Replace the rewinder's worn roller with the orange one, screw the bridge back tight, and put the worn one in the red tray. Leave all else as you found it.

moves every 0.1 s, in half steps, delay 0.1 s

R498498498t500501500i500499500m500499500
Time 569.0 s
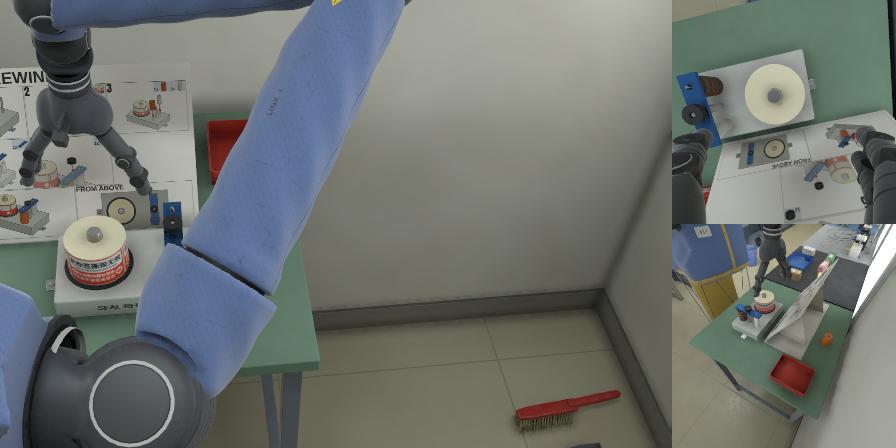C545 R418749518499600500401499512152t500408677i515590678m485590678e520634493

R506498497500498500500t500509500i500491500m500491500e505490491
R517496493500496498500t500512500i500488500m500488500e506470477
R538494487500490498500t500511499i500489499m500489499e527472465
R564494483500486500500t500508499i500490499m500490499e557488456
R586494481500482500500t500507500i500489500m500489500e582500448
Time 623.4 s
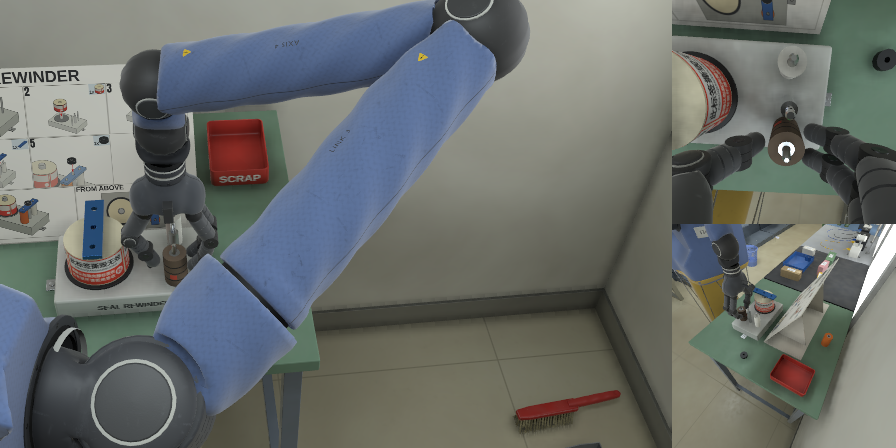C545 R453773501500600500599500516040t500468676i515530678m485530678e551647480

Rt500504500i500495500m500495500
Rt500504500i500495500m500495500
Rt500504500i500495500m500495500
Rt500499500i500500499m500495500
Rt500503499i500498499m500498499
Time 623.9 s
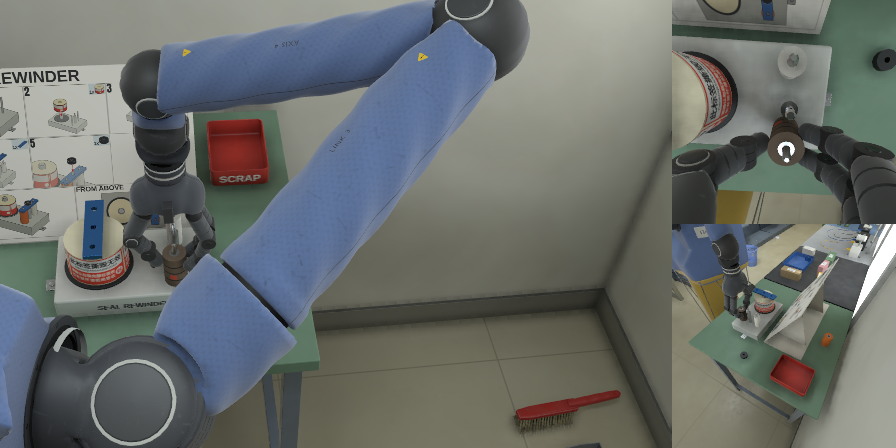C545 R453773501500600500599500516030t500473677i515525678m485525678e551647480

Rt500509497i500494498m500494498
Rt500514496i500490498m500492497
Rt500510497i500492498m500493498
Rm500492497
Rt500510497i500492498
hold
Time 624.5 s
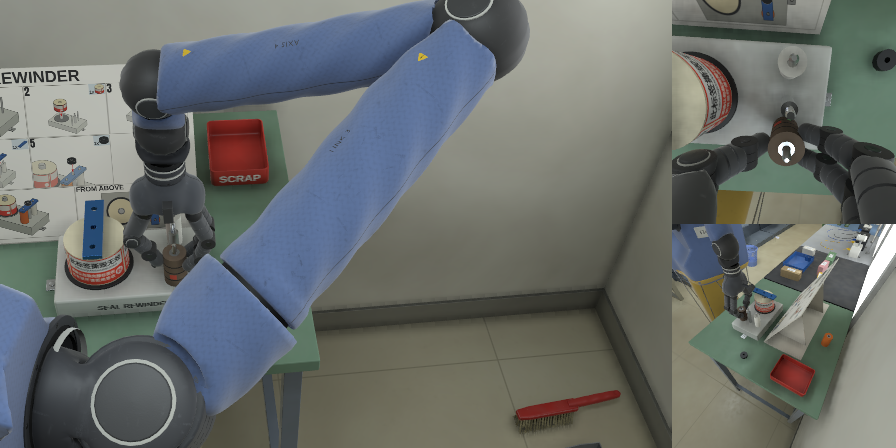C545 R453773501500600500599500516028t500474676i515524678m485524678e551647480

Ri500491498
hold
Rt500511496m500491497
R498496498i500491497
R498486498
R498474498t500512496
R498454498i500490497
R498436498m500490497
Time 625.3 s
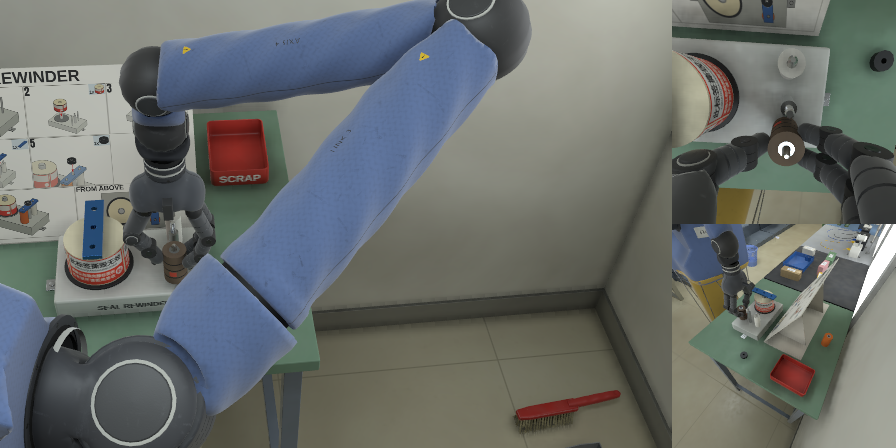C545 R453771501500600500599500516027t500474676i515524678m485524678e551645478

R498422498t500513496e510460462
R498418498i500489497m500489497e507458460
R501426506500504500500e508468464
R507440515500506500500e511478470
R520464537498514500500t500514495e510484474
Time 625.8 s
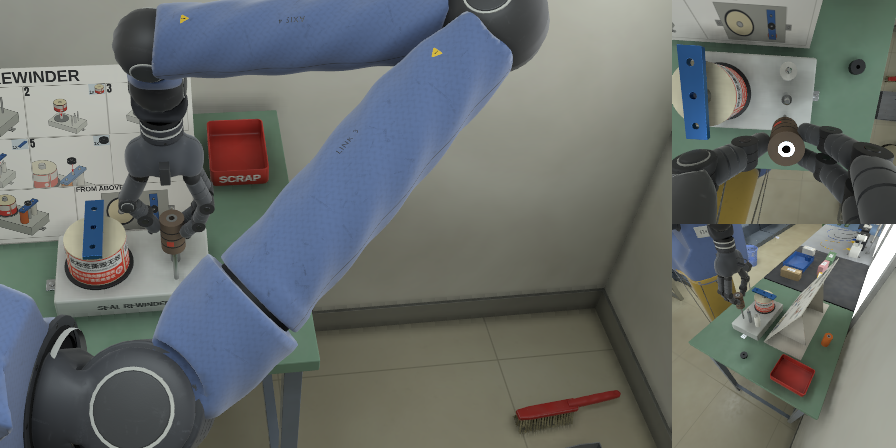C545 R453752501500600501599500515027t500474676i515524678m485523678e553635469

R535484561498522500500e502478475
R546494579500530498500e504490485
R551496587502532498500e510506496
R554498590502534500500e511518504
R554498592502536500500e508518509
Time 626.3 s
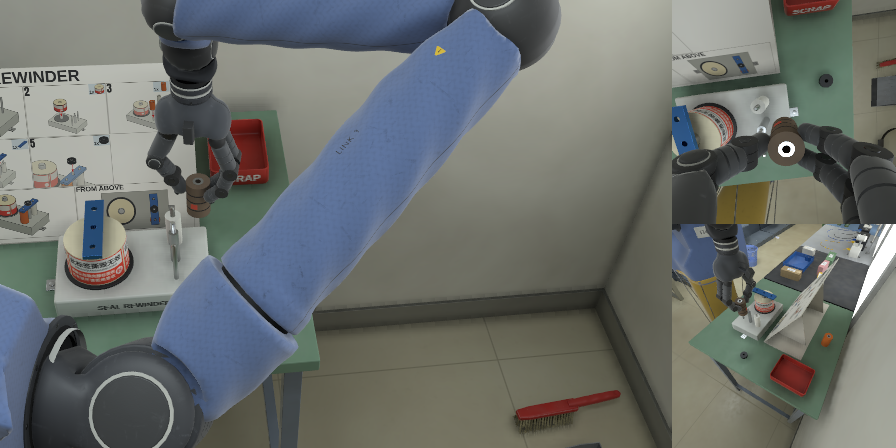C545 R463747518500600499600500494027t500474676i515524678m485523678e554632465

R554498592502536498500e502520514
R554498592502534498500e497520519
R550498595502534498500e494518523
R545498598502536498500e485516531
R529498601504536497500e472514541
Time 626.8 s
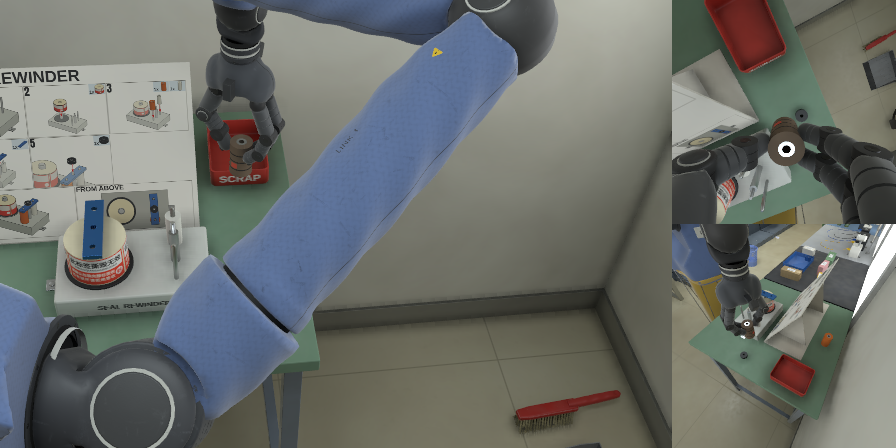C545 R478747544499600499593500462027t500474676i515524678m485523678e554636469

R512496606504536497500e458514552
R489498605504534497500e442514563
R471500604502532498500e432516568
R455508597502530498500e427522573
R450520590504526497500e429530571
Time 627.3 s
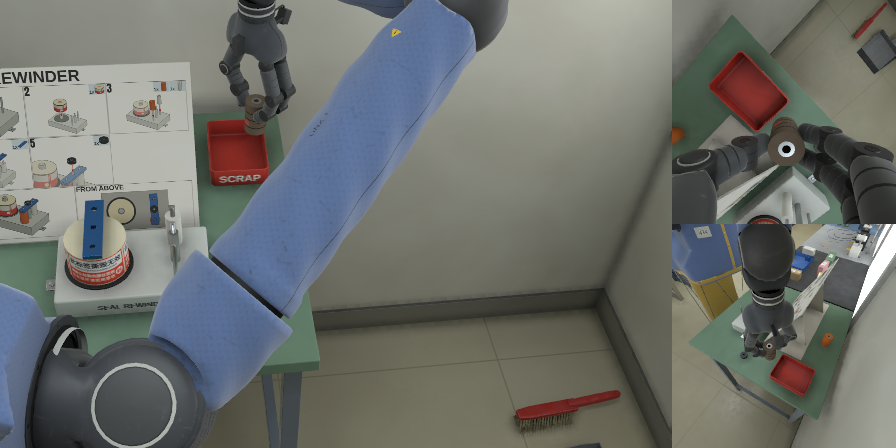C545 R481747572499600499576500435027t500474676i515524678m485523678e541639483

R457544572504522497500e442542563
R467564554502516500500e460552553
R479580532502510500500e483558541
R488580514e497552529
R494564501e503540518
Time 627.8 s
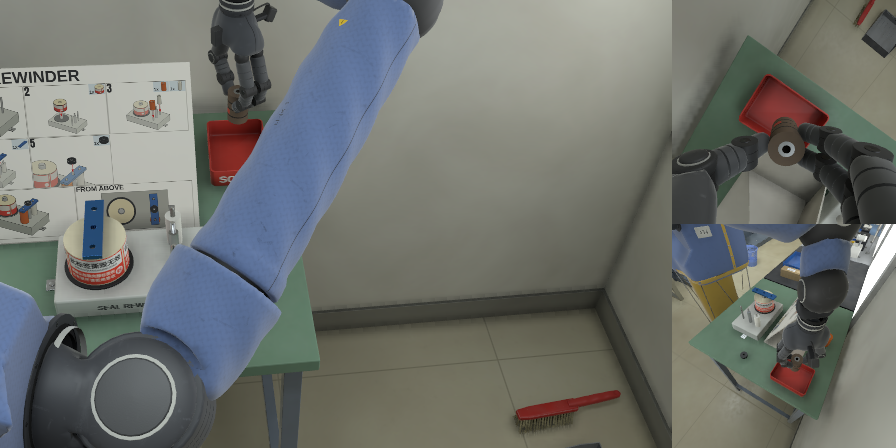C545 R472761589500600499563499423027t500474676i515524678m485523678e527648498

R495538497
R495516497
hold
hold
hold
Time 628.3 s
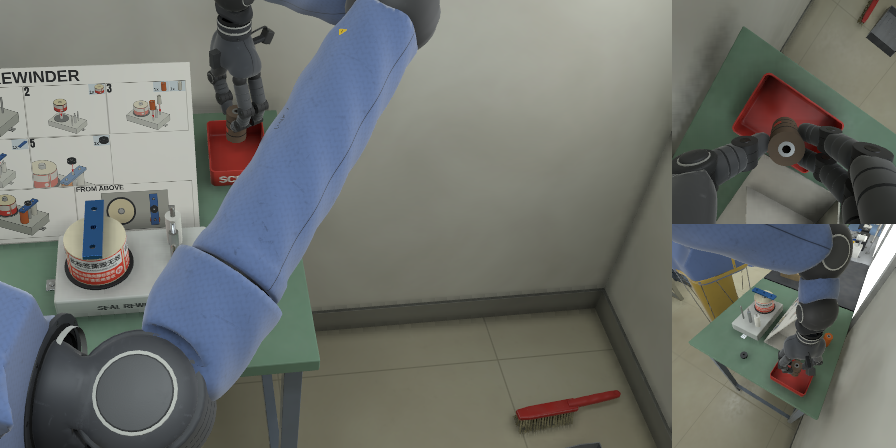C545 R471771590500600500563500422027t500474676i515524678m485523678e527654500

R498508498
R498520498
R500536498
R500544498
R497540496
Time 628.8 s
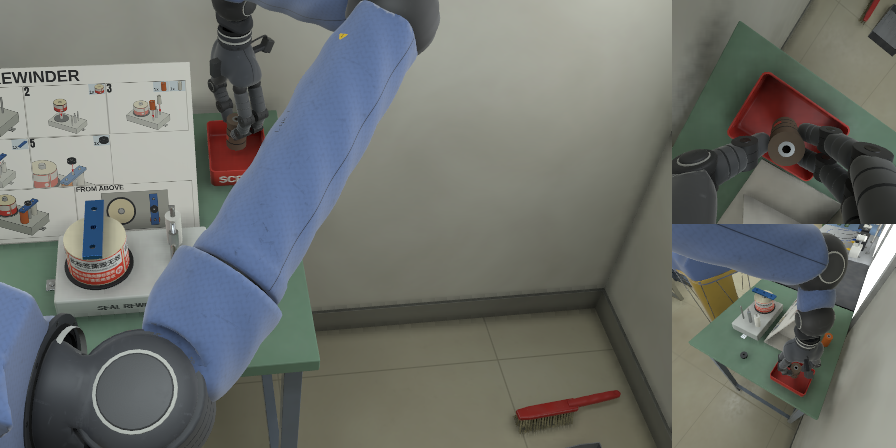C545 R471777590500600499563500422027t500474676i515524678m485523678e528656501

R497528496
R498516498
R498508498
R498504498
hold
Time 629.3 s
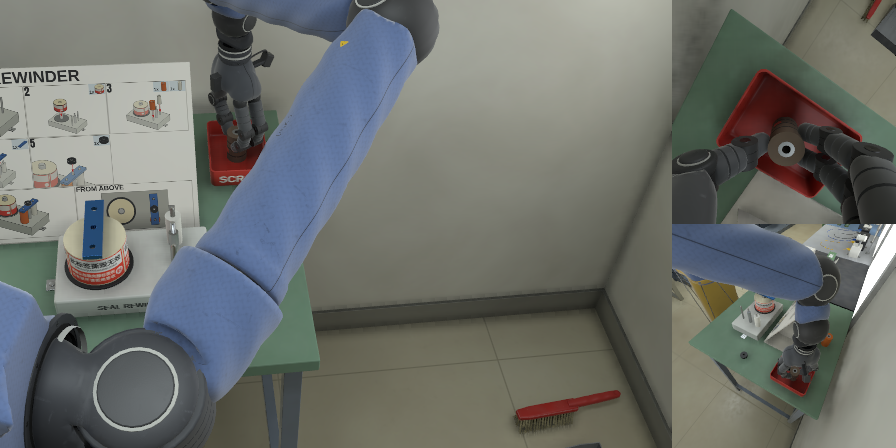C545 R471783590500600500563500422027t500474676i515524678m485523678e528661503

hold
Rt500507498i500494498m500495498
Rt500499500i500499500m500499500
Rt500498500i500502500m500502500
Rt500498500i500503500m500503500
Rt500497500i500504500m500504500
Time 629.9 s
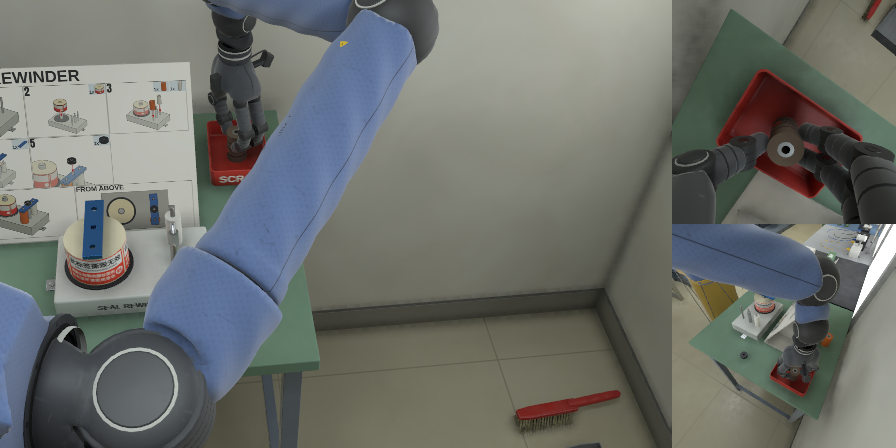C545 R471784590500600500563500422031t500472676i515525678m485525678e528661503

Rt500492500i500508500m500509500
Rt500488500i500513500m500513500
hold
hold
hold
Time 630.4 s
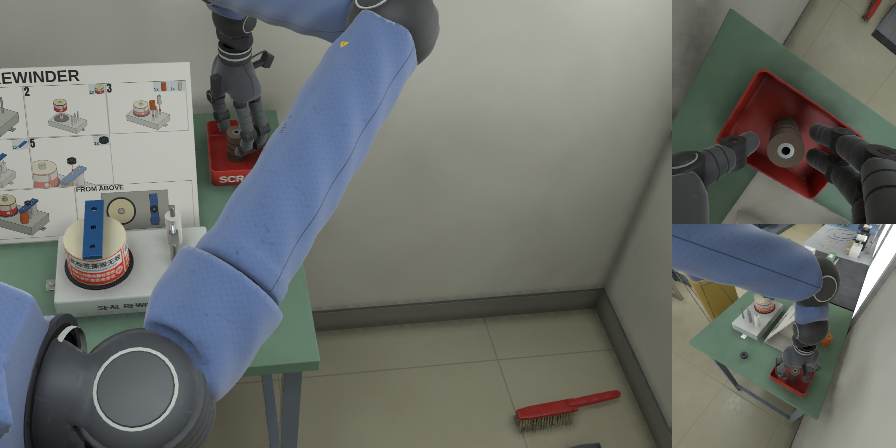C545 R471784590500600500563500422056t500460676i515538678m485538678e529661503

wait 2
R498490498
R498478498
R498458498
R498438498
R493434505500498500500
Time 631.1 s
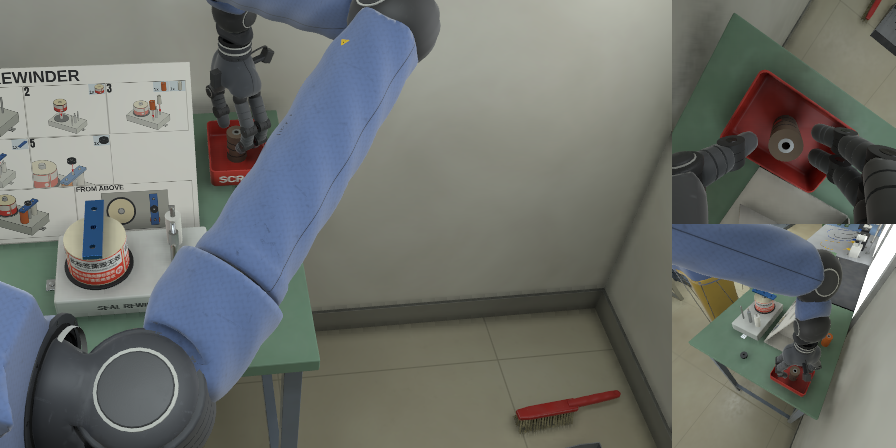C545 R471780590500600500563500422058t500459676i515540678m485539678e529659502

R482446515500492500500e468474505
R465466532500482500500
R446484552500472500500
R426498557500462500500
R411500551500454500500
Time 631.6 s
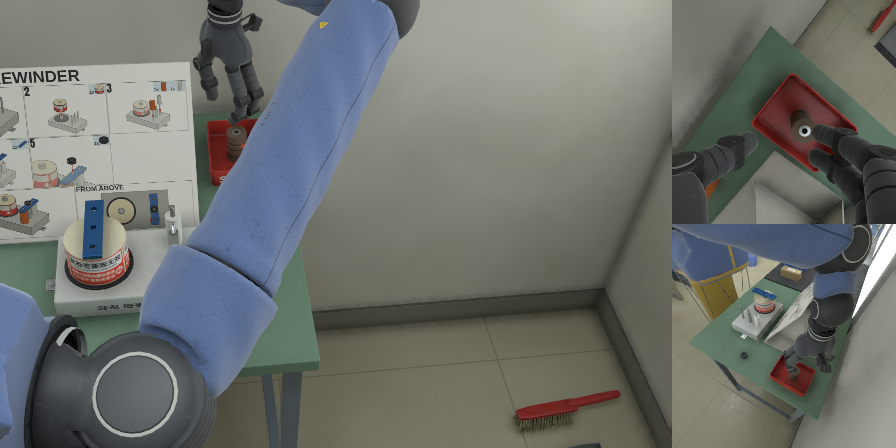C545 R465768597499600500572500431058t500459676i515540678m485539678e518653505

R404496530502450500500
R399494503502448500500
R396494483502448500500
R395496477502450500500
R396498475502450502500e435486509
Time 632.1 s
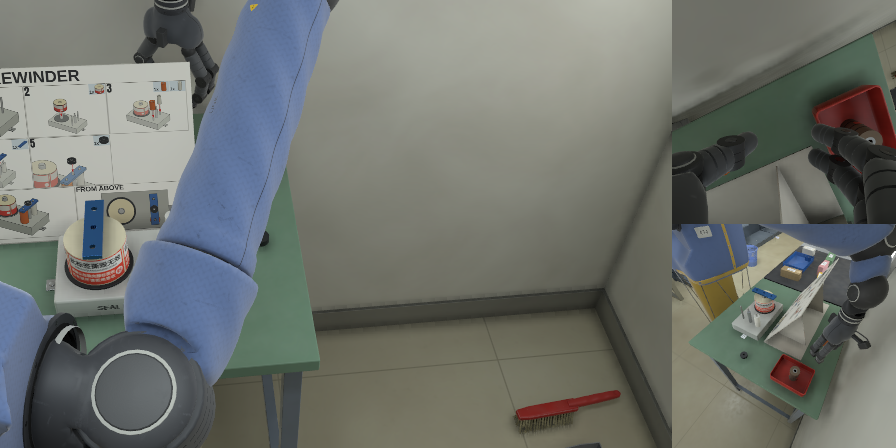C545 R439769603500600499595500470058t500459676i515540678m485539678e496651512

R398498475500452502500
R411500476500458500500
R430506481500466500500
R455514487500478502500
R479522493500490502500
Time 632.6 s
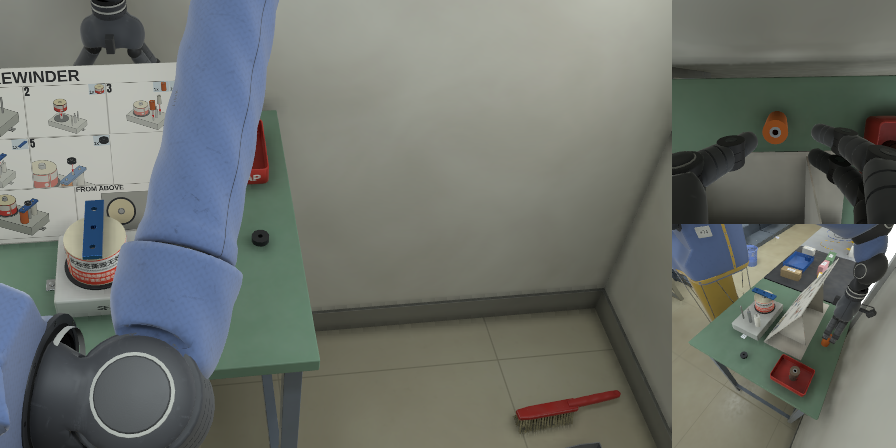C545 R415769597501600500599499511058t500459676i515540678m485539678e480647513

R493518497
R498508498
hold
hold
R497508496t500504500i500496500m500496500
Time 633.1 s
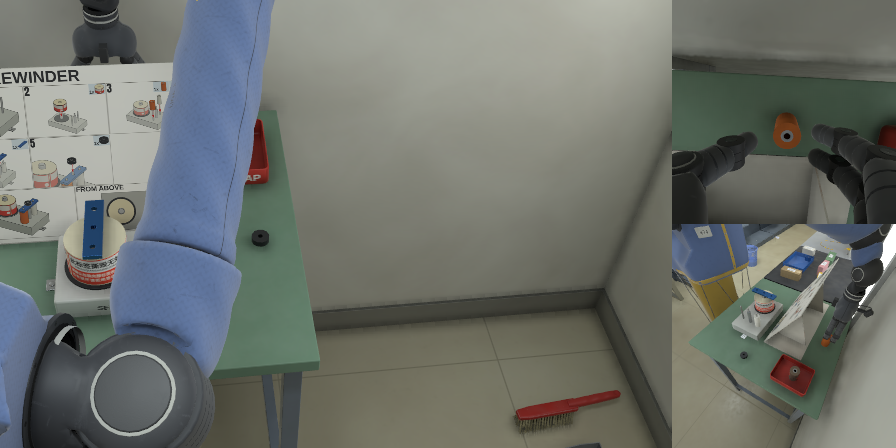C545 R412773597500600500599500515058t500459676i515540678m485539678e479649514

R499522494i500495500m500495500
R501536494t500505500i500495500m500495500
R499540494t500505500i500495500m500495500
R497536494t500505500i500495500m500495500
R497526496t500505500i500495500m500495500
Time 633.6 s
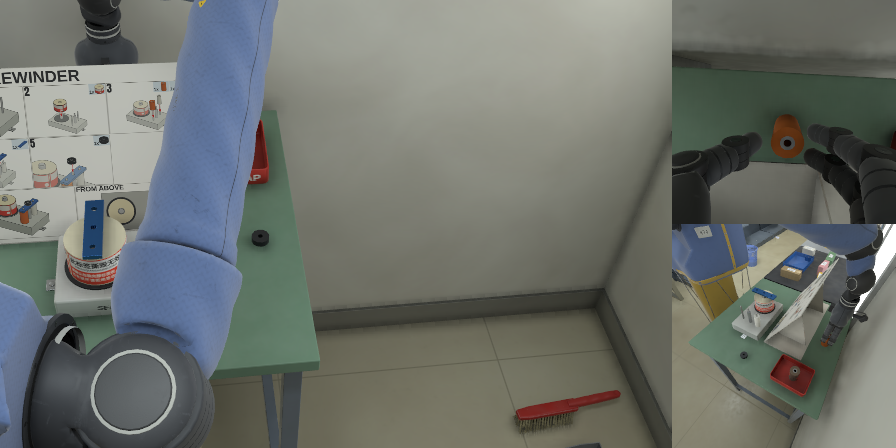C545 R412781596500600500599500515046t500465676i515534678m485533678e480653516

R500514498t500504500i500495500m500495500
Rt500504500i500495500m500495500
Rt500504500i500495500m500495500
R498494498t500504500i500495500m500495500
R496484499t500504500i500495500m500495500
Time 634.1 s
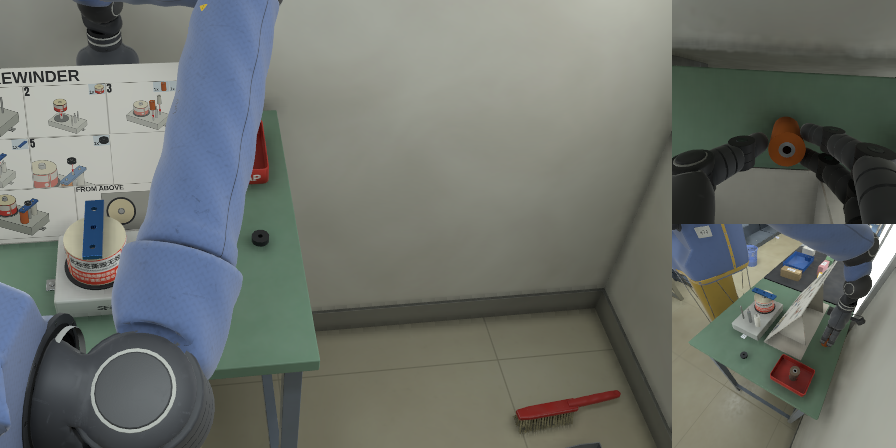C545 R413784596500600500599500515032t500472676i515527678m485526678e480655517

R498470498t500499500i500495500m500495500
R497442496t500503499i500498499m500498499
R499416496t500509497i500495498m500495498
R498398498t500515495i500492497m500492497
R497392496t500515495i500490497m500490497
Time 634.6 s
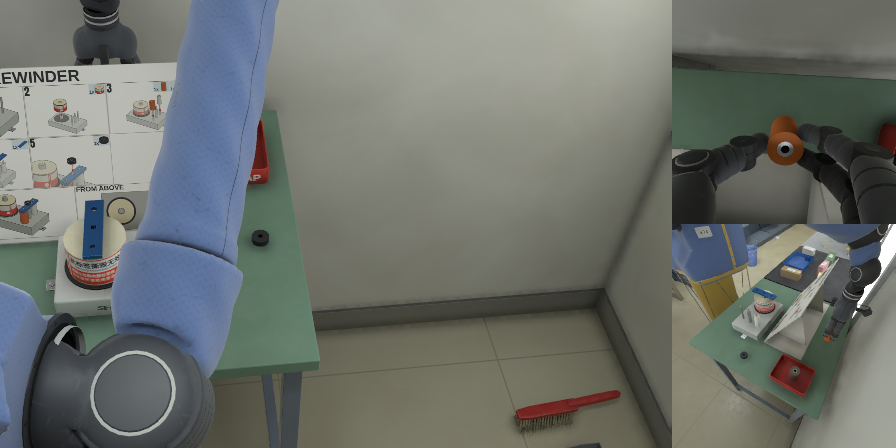C545 R413771596500600500599500515028t500473676i515524678m485523678e480649514

R501388494i500489496m500489496
R504388489
R509390482
R512392476m500490497
R515394471
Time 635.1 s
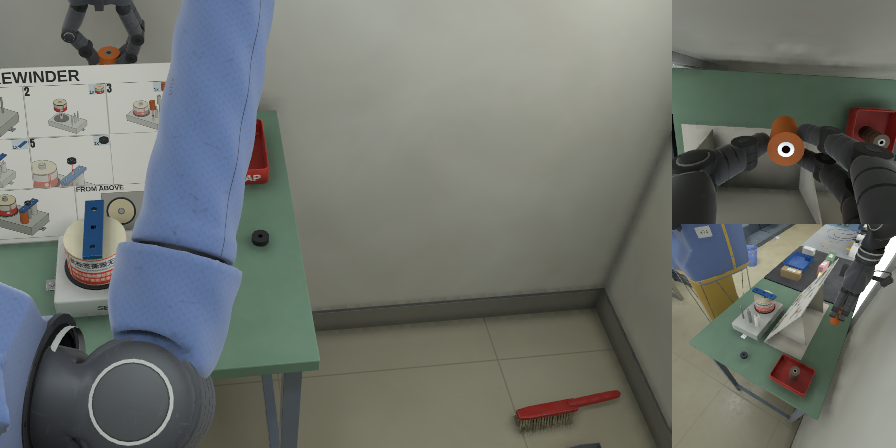C545 R414742593500600500599500515027t500474676i515524678m485523678e480632505

R519396466
R520398462
R523402458
R527412445
R533428430e542450446
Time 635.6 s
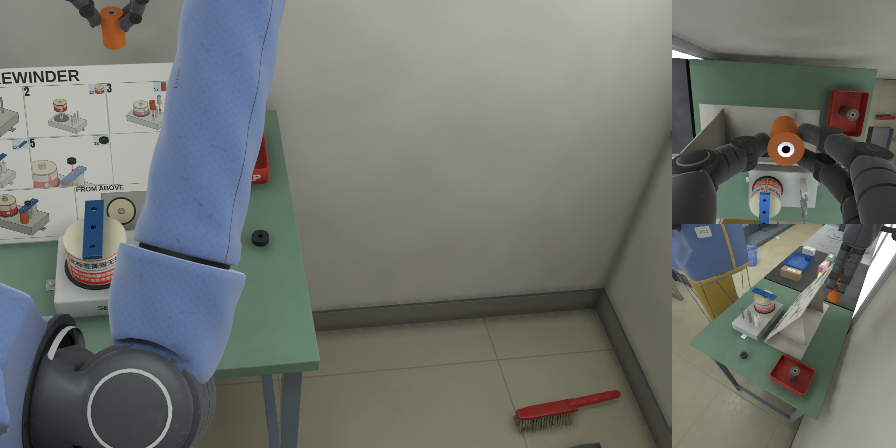C545 R420715583500600501599500515027t500474676i515524678m485523678e485617493

R538458414
R539486404
R539516404
R535536405
R531550408
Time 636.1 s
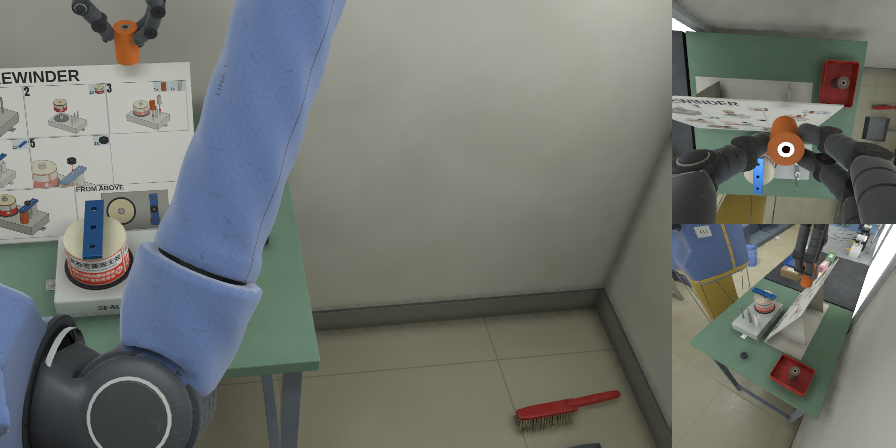C545 R431710560500600501599500515027t500474676i515524678m485523678e504608479

R531554410
R529554410e572522480
R529554410e567522479
R531554410e567524479
R531554410
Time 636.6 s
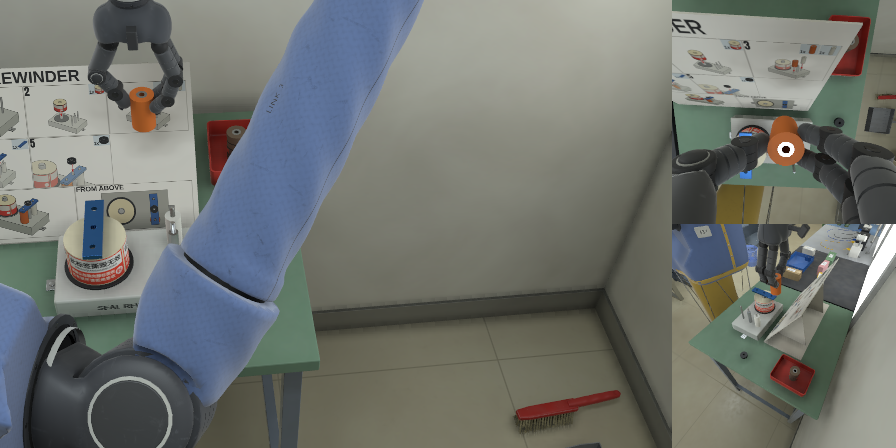C545 R439725536500600501599500515027t500474676i515524678m485523678e525612472

R531552410
R531552410
R530552412e555528479
R528550414e549526478
R525546421e546526482
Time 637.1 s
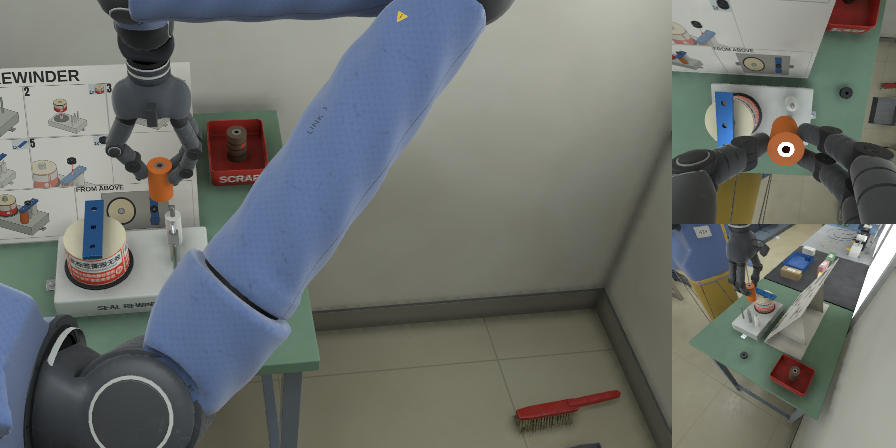C545 R448740513500600500599500515027t500474676i515524678m485523678e541619466

R523542433e538526487
R513534459e524522498
R505526481e513520506
R499514494e507514505
Re504508501
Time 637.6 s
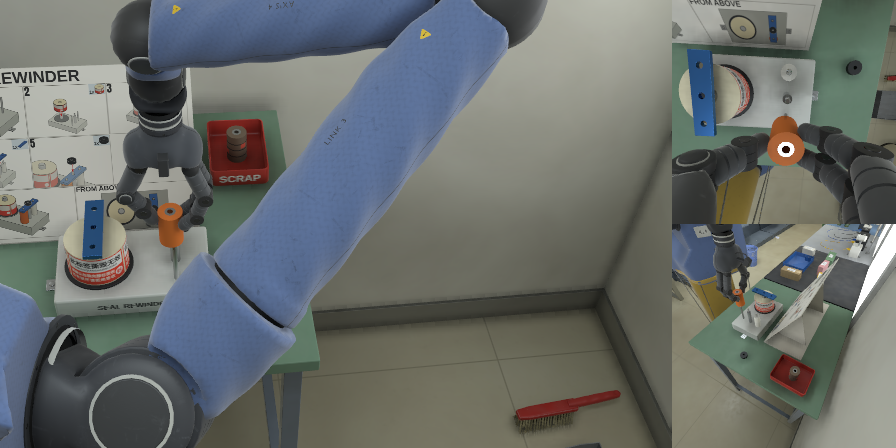C545 R453750501500600500599500515027t500474676i515524678m485523678e548624464

hold
hold
R501502496
R503508495
R501512496
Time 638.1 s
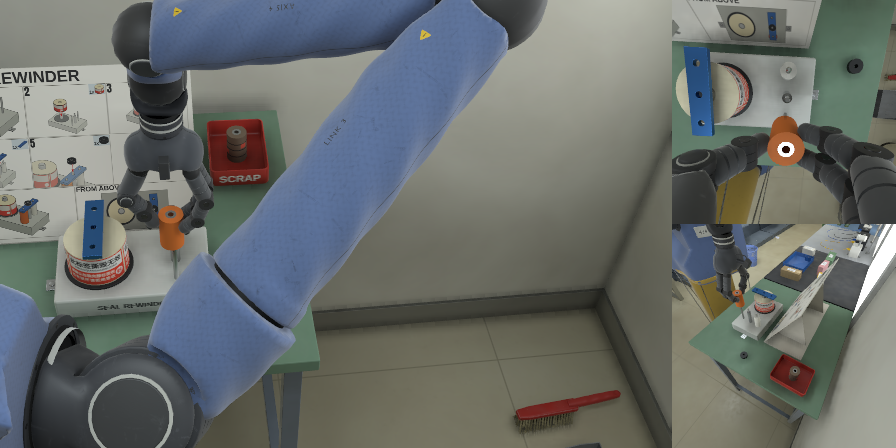C545 R453751500500600500599500515027t500474676i515524678m485523678e549625464

R500512498
R498512498
R498510498
hold
hold
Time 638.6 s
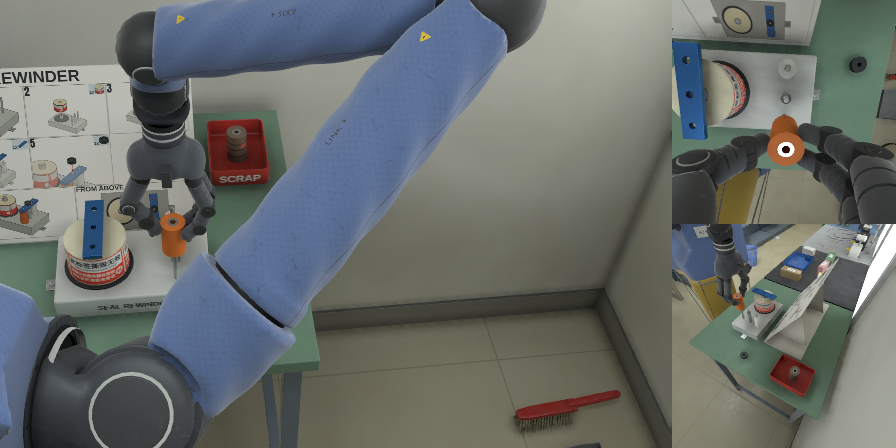C545 R454755500500600500599501515027t500474676i515524678m485523678e549627466

hold
R498508498
R498520498
R498536498
R498546498
R497552496e496530527
